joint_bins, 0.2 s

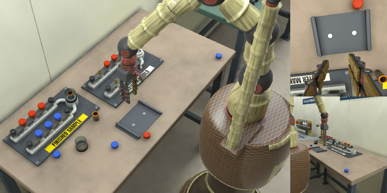R joints -30 6 36 100 0 37 29, 463 247 996, 0 0 -100, -2 100 0, 45. Torso joints 286. Base. Camera -358 1042 2297, 44 -48 -76, -74 -67 0

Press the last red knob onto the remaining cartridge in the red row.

112 117 134 143 126 117 128 87 128 128 128 128
